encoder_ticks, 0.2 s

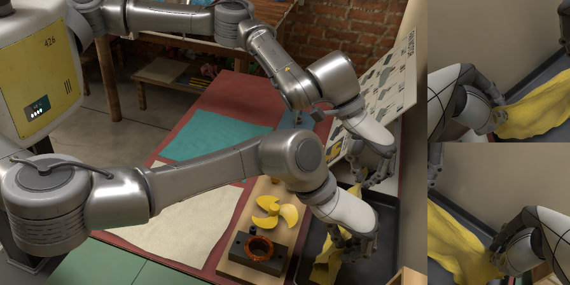R joints 85 37 -80 75 58 -59 66, 844 -82 103, 4 5 -100, 100 3 4, 0, tips 18 46 132, 25 61 135, 6 61 135, -11 56 131. L joints 84 36 -75 71 62 -58 53, 856 93 117, 3 -6 -100, -99 14 -3, 0, tips 18 -45 132, 25 -61 135, 7 -63 134, -11 -58 131. Torso joints 562. Base. Camera 786 -561 677, -30 72 -63, 92 39 1
3009,2465,1142,2906,2712,1373,2796,0,18,46,132,25,61,135,6,61,135,-11,56,131,2998,2462,1199,2858,2758,1387,2651,0,18,-45,132,25,-61,135,7,-63,134,-11,-58,131,562,0,0,2048

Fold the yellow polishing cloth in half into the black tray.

3009,2466,1142,2906,2712,1373,2796,0,19,60,126,23,49,130,6,54,132,-11,56,131,3003,2475,1205,2879,2761,1373,2654,0,19,-60,126,23,-50,131,6,-58,132,-11,-57,131,562,0,0,2048
